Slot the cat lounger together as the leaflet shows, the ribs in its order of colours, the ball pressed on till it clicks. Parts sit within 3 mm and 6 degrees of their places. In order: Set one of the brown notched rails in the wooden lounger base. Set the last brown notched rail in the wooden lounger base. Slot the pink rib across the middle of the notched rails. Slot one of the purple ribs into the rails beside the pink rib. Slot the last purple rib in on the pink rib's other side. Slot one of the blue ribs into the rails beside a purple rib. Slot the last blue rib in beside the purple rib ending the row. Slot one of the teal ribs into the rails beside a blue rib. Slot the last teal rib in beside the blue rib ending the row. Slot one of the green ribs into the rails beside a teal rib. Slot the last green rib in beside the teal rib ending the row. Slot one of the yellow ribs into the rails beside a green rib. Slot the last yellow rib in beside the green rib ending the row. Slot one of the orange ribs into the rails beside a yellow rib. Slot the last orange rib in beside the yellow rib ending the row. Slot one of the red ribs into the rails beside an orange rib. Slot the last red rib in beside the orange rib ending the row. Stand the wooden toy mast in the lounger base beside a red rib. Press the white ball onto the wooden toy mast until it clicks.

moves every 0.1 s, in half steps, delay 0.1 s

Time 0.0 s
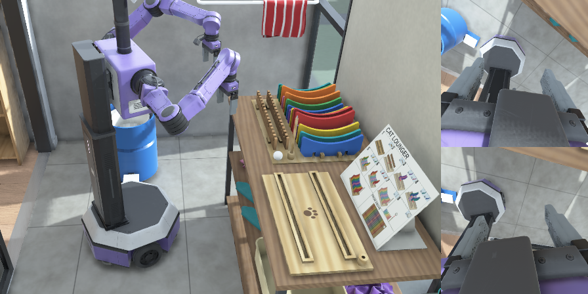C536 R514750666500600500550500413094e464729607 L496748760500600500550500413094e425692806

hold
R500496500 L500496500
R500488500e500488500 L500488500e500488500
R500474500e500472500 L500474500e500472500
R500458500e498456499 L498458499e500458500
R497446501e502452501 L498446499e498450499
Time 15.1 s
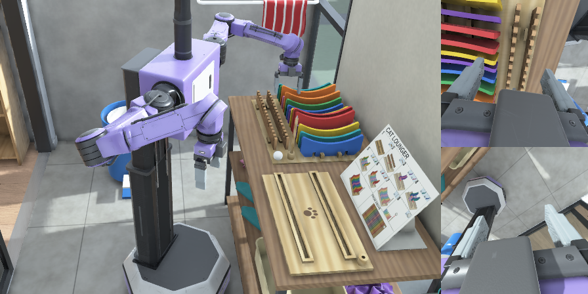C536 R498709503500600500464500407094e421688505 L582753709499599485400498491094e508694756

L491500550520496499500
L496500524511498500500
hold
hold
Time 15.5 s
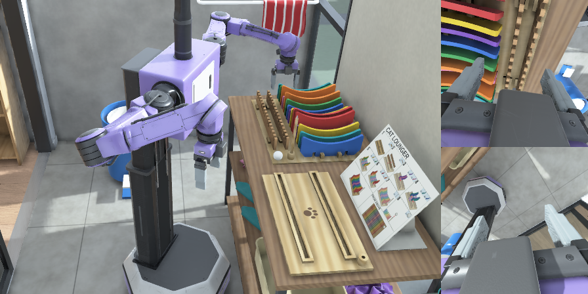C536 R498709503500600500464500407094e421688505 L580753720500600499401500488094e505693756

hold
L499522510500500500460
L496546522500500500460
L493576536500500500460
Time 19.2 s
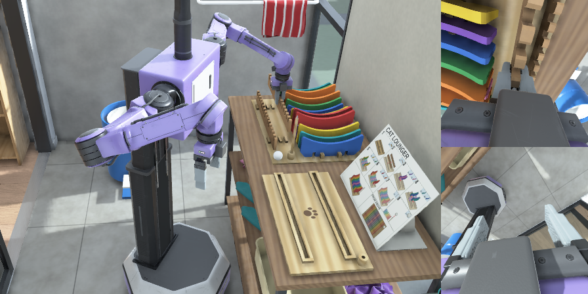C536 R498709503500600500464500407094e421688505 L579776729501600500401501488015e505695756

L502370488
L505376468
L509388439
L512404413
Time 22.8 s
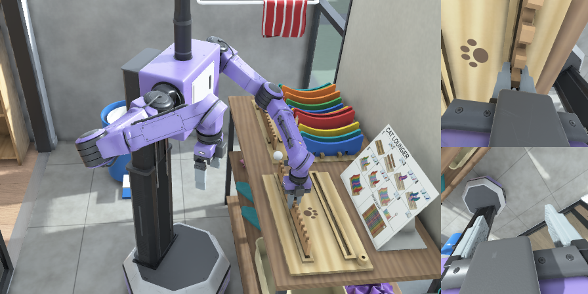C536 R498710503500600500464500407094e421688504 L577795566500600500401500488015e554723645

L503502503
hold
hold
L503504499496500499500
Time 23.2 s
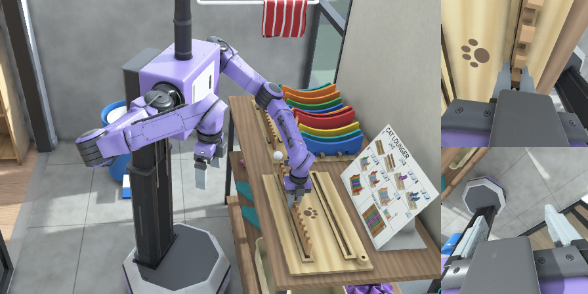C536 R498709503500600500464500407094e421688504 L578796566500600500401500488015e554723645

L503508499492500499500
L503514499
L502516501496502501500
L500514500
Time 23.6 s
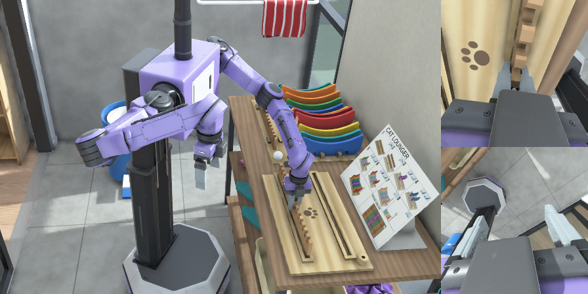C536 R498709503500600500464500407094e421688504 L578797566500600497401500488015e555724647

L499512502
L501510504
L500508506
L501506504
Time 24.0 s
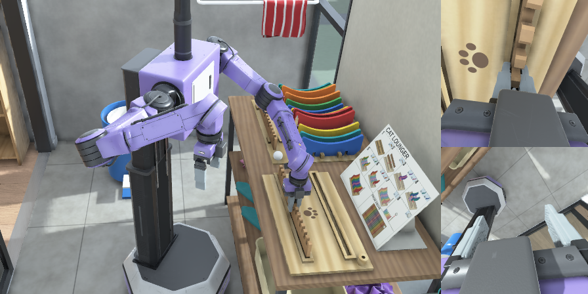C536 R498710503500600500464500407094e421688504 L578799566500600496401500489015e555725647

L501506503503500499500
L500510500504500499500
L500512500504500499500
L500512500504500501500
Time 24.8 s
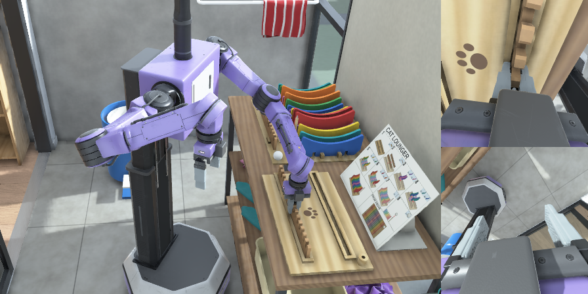C536 R498709503500600500464500407094e421688504 L578802567500600500401500489015e552725644

hold
L500506500500498500517
hold
hold
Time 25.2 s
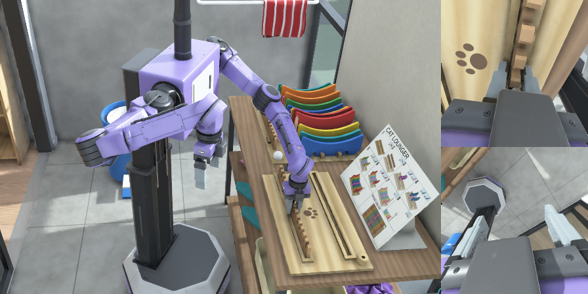C536 R498709503500600500464500407094e421688504 L578802567500600500401500488032e552725644

hold
L500484500
L502456501e513490511
L502422501e525478520
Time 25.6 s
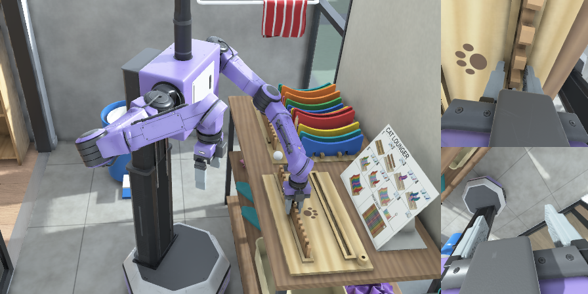C536 R498709503500600500464500407094e421688504 L578801567500600500401500488032e552725644

L499394502e533466527
L505384517e542458536
L513388541e546460555
L523408572e550468580
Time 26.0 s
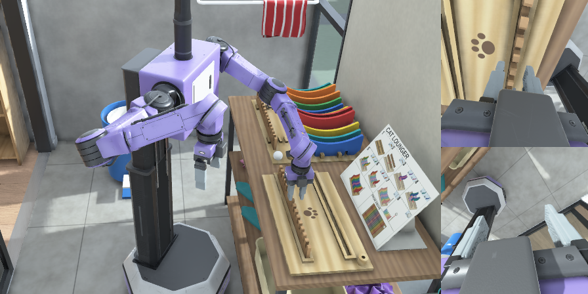C536 R498710503500600500464500407094e421688504 L579783568501600499401501488032e558720649

L533432599e547478600
L537452617e541486610
L536460624e532484618
L534462625e523484614
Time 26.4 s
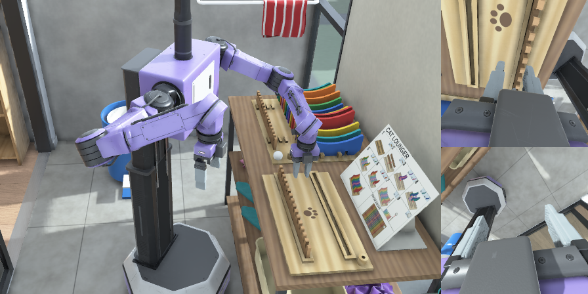C536 R498709503500600500464500407094e421688504 L584770585501600499401501488032e567715666

L532460624e514480615
L529460625e506476615
L527462626e496478611
L524462628e488476610
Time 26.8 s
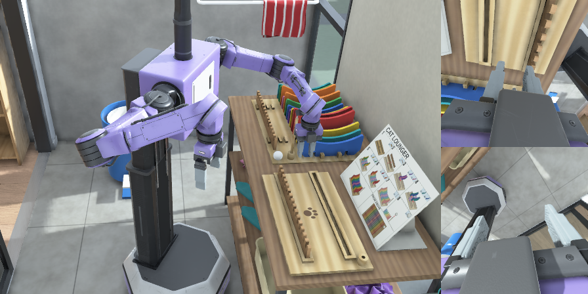C536 R498709503500600500464500407094e421688504 L590763608501600499401501488032e570712687

L521462626e480474610
L514462628e472474609
L507462628e462478607
L502464630e455476603
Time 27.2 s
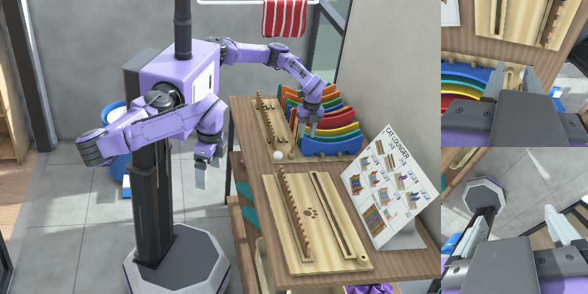C536 R498709503500600500464500407094e421688505 L594756630501600499401501488032e567708708

L498468631e444476603
Re503506499 L491476631e434476602
L485486631e424478598
L479502630
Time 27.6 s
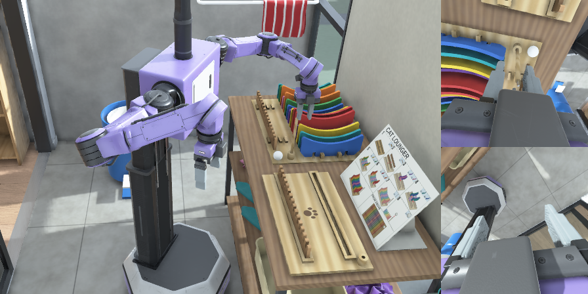C536 R498709503500600500464500407094e421688504 L593750654501600499401501488032e557703727

L475516629
L469534627
L465544621
L461552616
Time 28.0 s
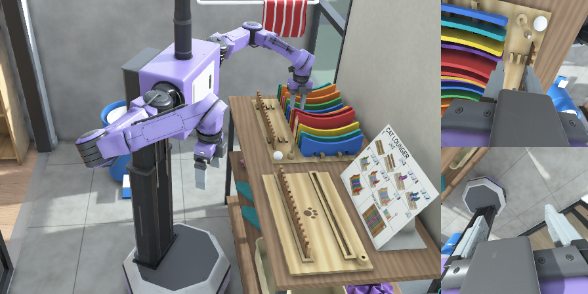C536 R498709503500600500464500407094e421689504 L588754677501600499401500488032e540699743

L458558610
L457564608
L453566606
L454566605
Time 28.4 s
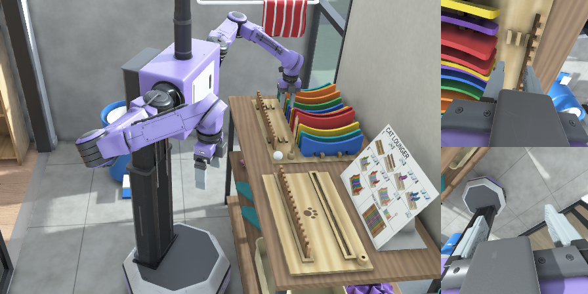C536 R498709503500600500464500407094e421689504 L581765697500600499401500488032e523692752

L452566604
L450566603
L448566603
L452558591
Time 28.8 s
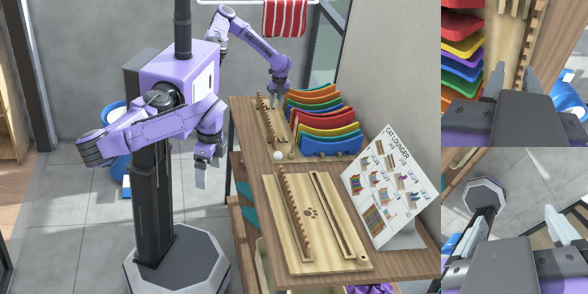C536 R498709503500600500464500407094e421689504 L572777716500600499401500488032e508686755

L460548575
L473532552
hold
hold
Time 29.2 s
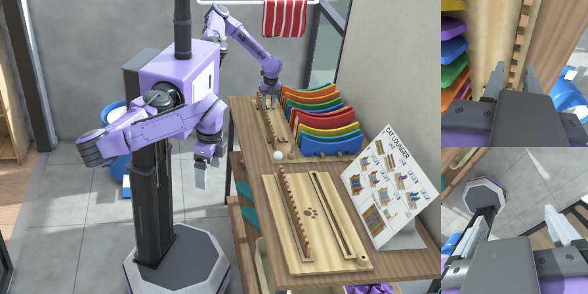C536 R498709503500600500464500407094e421689504 L565785729500600499401500488032e501684755

L500500500
hold
hold
L500524500
L500550500502500501500
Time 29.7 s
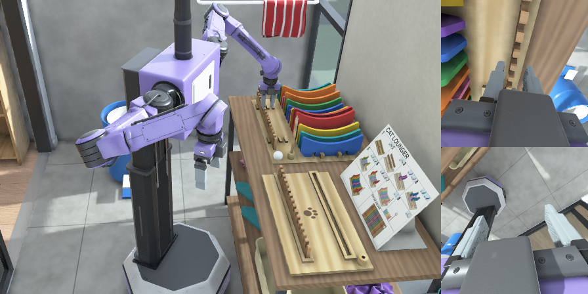C536 R498709503500600500464500407094e421689504 L565786729500600499401500488032e500684755

L498572499
L500578500
L500568500
L500552500
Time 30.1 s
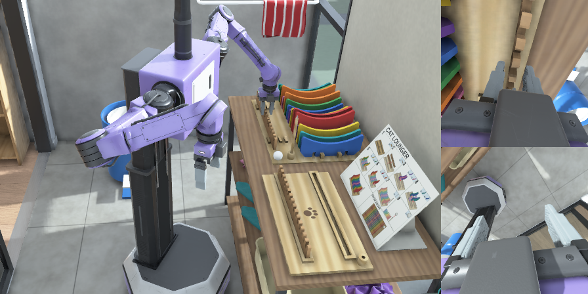C536 R498709503500600500464500407094e421689504 L565797729500600500401500488032e507687755

L500530500
hold
hold
hold
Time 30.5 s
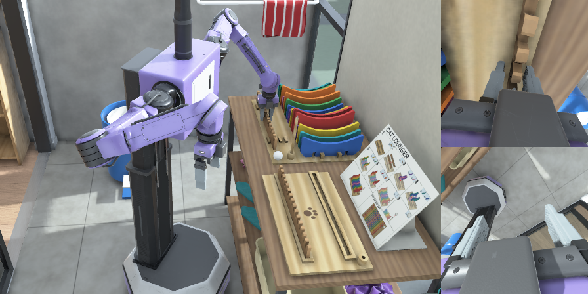C536 R498709503500600500464500407094e421689504 L565804729500600500401500488032e511690755

L500500500500500500474
hold
hold
hold
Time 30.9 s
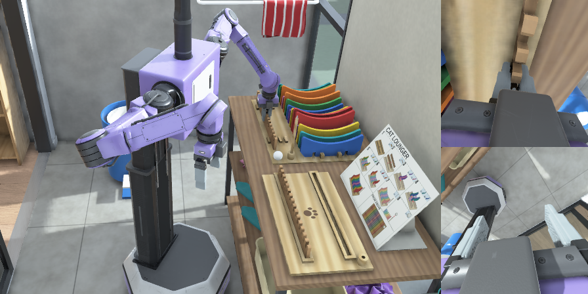C536 R498709503500600500464500407094e421689504 L565804729500600500401500488015e511690755

L500494500
L500472500
L500444500
L499412497e451466501
L498390499e443460499
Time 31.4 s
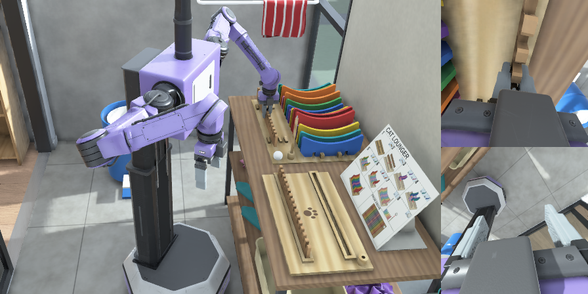C536 R498709503500600500464500407094e421689504 L565797729500600500401500488015e508688755

L499378497
L501374496
L510378484
L517382470499498502500
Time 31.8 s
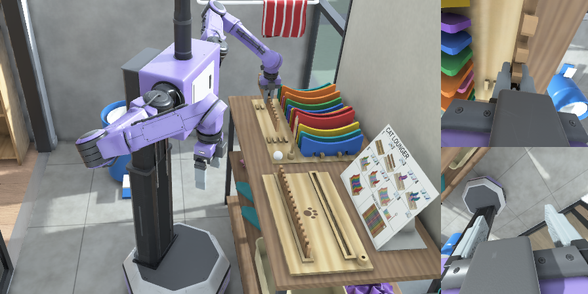C536 R498709503500600500464500407094e421689504 L565775729500600500401500488015e497681755

L528388453499496502500
L534394442500494500500
L539400433500494500500
L540404429500494500500
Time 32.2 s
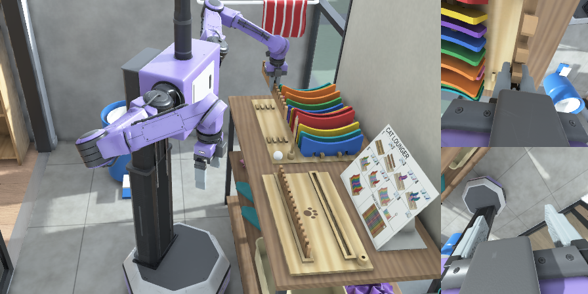C536 R498709503500600500464500407094e421689504 L570755721500600501401500485015e496679754

L545416421499494502500
L551434412497492501500
L557466401497492501500
L561496394498492499500e624568481
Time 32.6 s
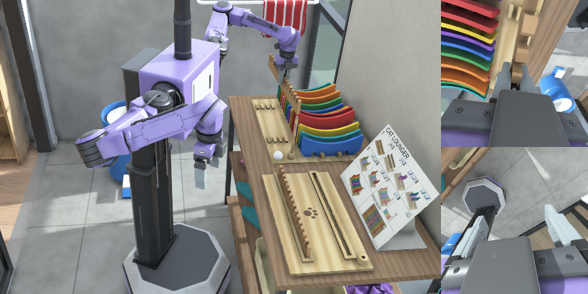C536 R498709503500600500464500407094e421689504 L578741706500600501402500481015e508681754

L563518391500492500500e629582467
L564528391501492498500e622580455
L562534393501490498500e613572445
L559536394499490497500
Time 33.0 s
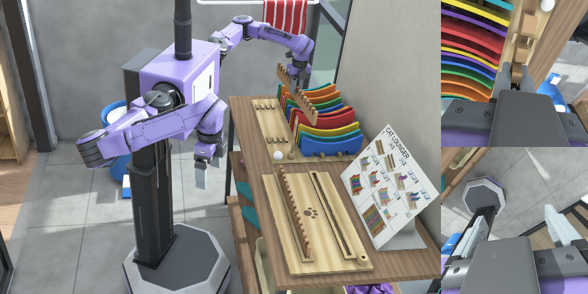C536 R498709503500600500464500407094e421689504 L590744687499600501403499476015e531694749

L559538394499492497500
L561538394498492499500
L561540396500492500500
L561540396500490500500e569544408
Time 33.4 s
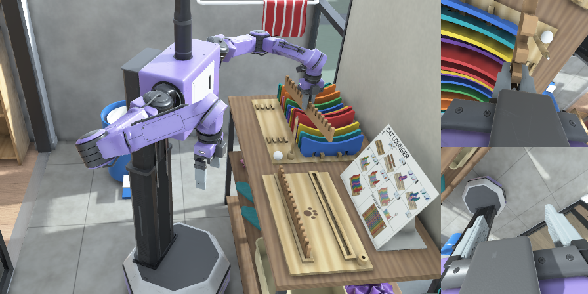C536 R498709503500600500464500407094e421689504 L601751668499600500404499470015e549705736

L561540396499492497500e560544403
L559542396499492497500
L559542396499492497500
L561542396499490497500
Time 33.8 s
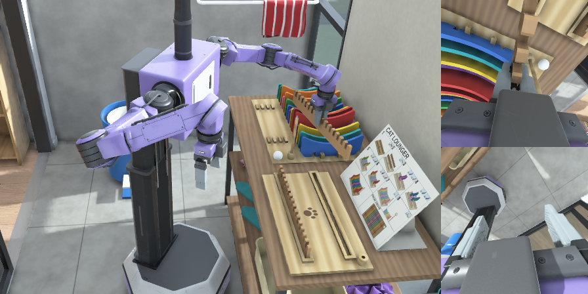C536 R498709503500600500464500407094e421689504 L612758649499600500406499465015e561712718

L561542396499490497500e532524382
L559540402501492498500
L549536418501494498500
L537526437
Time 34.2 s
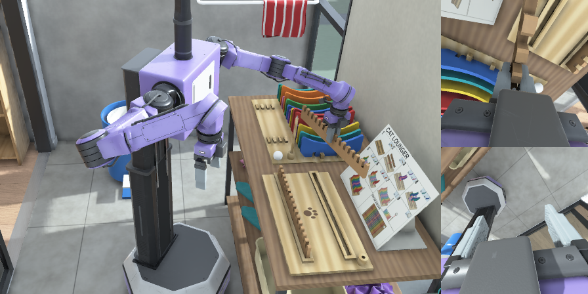C536 R498709503500600500464500407094e421689504 L622765630498600501408499460015e568716696

L522516463499496497500
L511506487499498497500
hold
hold
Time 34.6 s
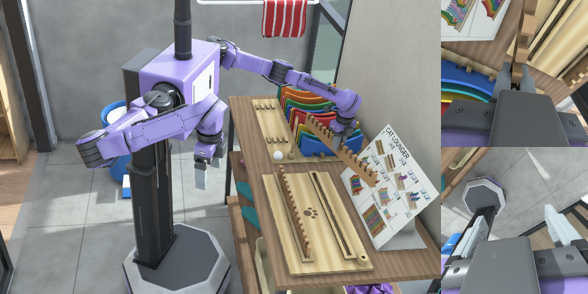C536 R498710503500600500464500407094e421689504 L626768623499600501409500458015e569716684

hold
B500500499
B500500490
B500500474
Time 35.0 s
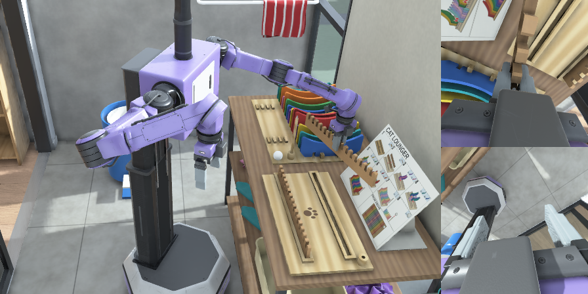C536 R498709503500600500463500407094e421689504 L626768623499600500409500458015e569716685

L499500497 B500500455
R494500498 L496498494 B500500442
B500500435
R494500498 L497498497 B500500435
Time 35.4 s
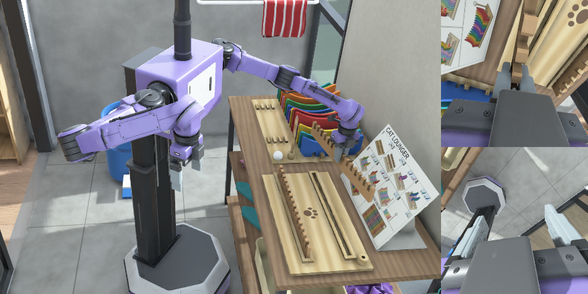C536 R480709499500600500451500413094e407689510 L623768600499600500404500471015e574716672

B500500441
B500500453
L503500503 B500500470
R504500501 L503500503 B500500488
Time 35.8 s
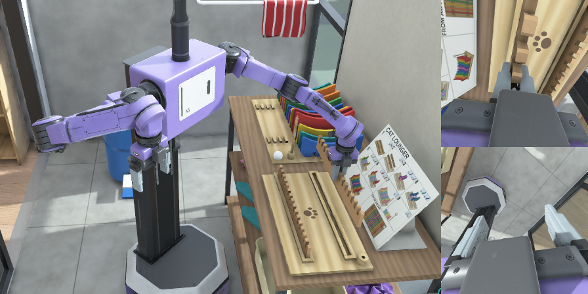C536 R457709497501600500438500422094e386689521 L615768574500600501401500487015e579716651

R506500500 L504500506
hold
L501500503
hold
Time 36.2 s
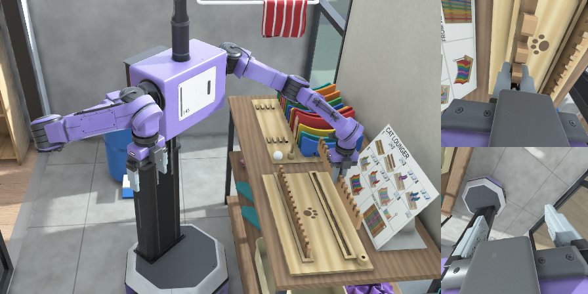C536 R457709497500600500437500422094e384689522 L615768574500600500401500488015e580716649

hold
hold
hold
L500502500
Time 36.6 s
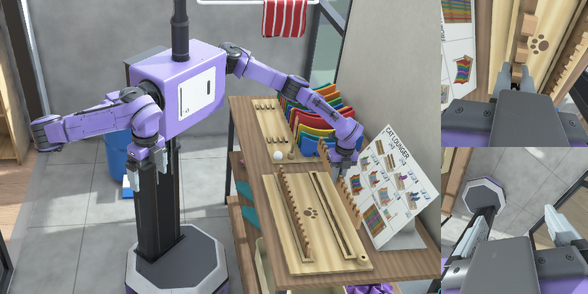C536 R456710497500600500437500422094e384689522 L615768574500600501401500488015e580716649

L501518498
L499538497
L501566498
L501586498498500499500e486536493
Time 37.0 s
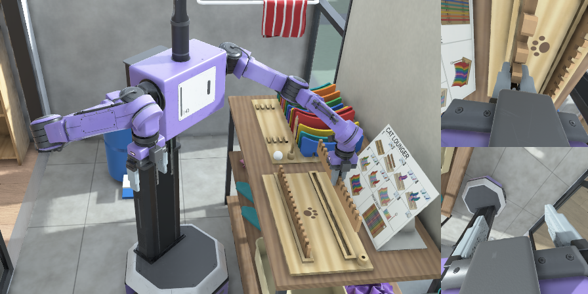C536 R457709497500600500437500422094e384689522 L615772573500600500401500488015e579717649

L500598500e483540489
L500596500e479538486
L499580502
L500560500
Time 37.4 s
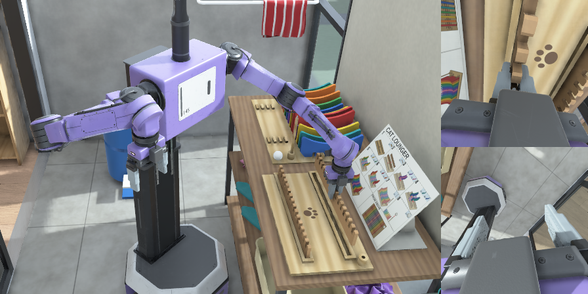C536 R457709497500600500437500422094e384689522 L615790573499600500401499488015e576723647

L500534500
hold
hold
hold
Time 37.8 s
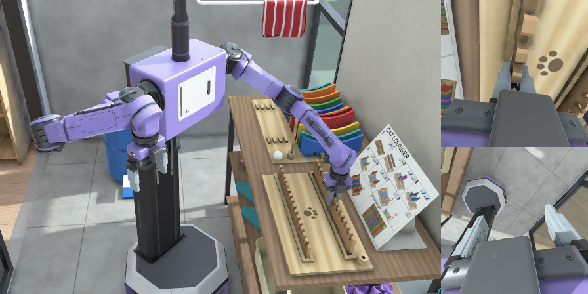C536 R457709497500600500437500422094e384689522 L615796573500600500401500488015e574725645

L500504500498500499500
L498508499494502500500
L498514499
L498516499
L499514502498500499500
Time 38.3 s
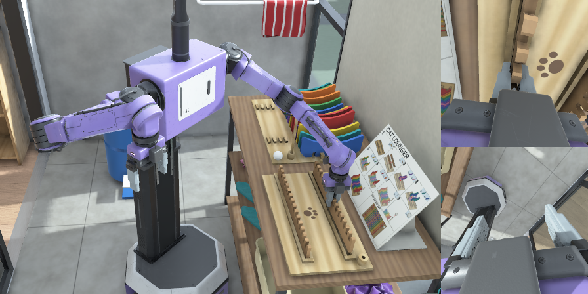C536 R457709497500600500437500422094e384689522 L615797573500600497401500489015e574726646

L499512502
L499510504
L501508504
L501506504502500501500
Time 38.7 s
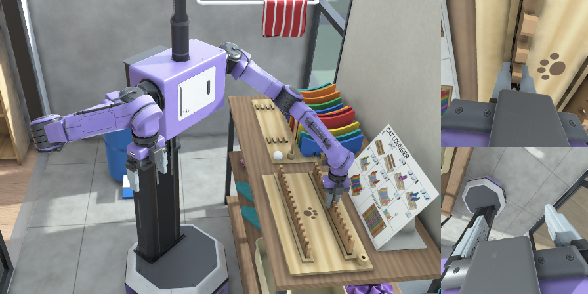C536 R456709497500600500437500422094e384689522 L615799573500600496401500489015e574727646

L501508503504500501500
L500510500504500499500
L500512500506500500500
L500512500
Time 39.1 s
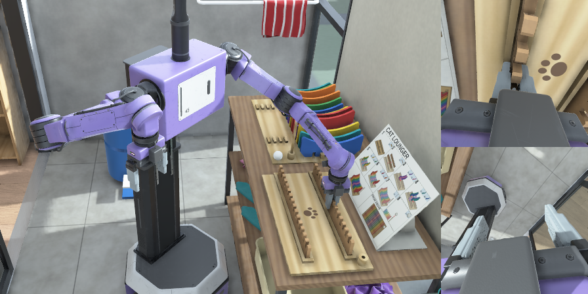C536 R456709497500600500437500422094e384689522 L615801573500600498401500489015e574727645

L500512500504500501500
hold
hold
hold
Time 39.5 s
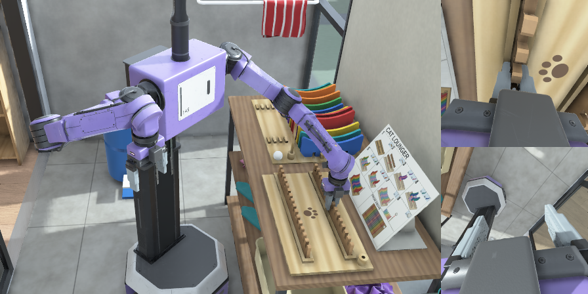C536 R456709497500600500437500422094e384689522 L615802573500600500401500489015e573726642

hold
L500506500500500500516
hold
hold
hold
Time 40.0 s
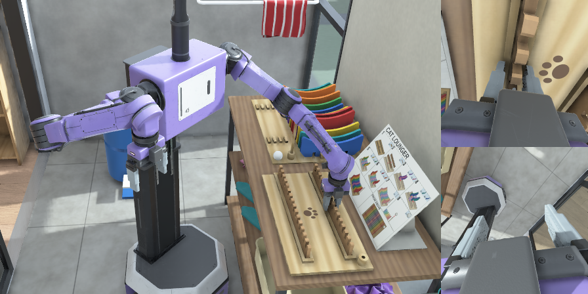C536 R457709497500600500437500422094e384689522 L615803573500600500401500489031e573727642

L499484502
L499458502e512494515
L500424500e519484524
L500396500e523474525
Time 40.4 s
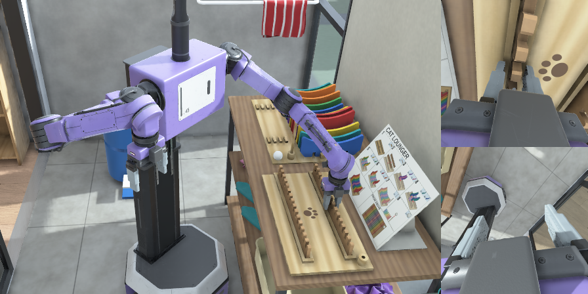C536 R457709497500600500437500422094e384689522 L615800573500600500401500489031e573726644

L499386515500496500500e529468538
L497390537499490502500e532468560
L495418573501482503500e530476587
L495450602501476503500e523486613
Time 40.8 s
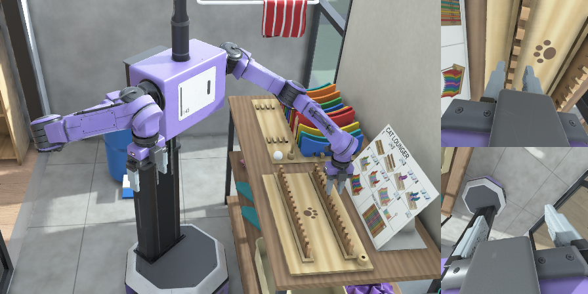C536 R457710497500600500437500422094e384689522 L615781575500600500401500486031e578721651

L494478623502470501500e514490626
L493490631500468500500e506486632
L491492631501468503500e496480630
L489492630501468503500e487474625
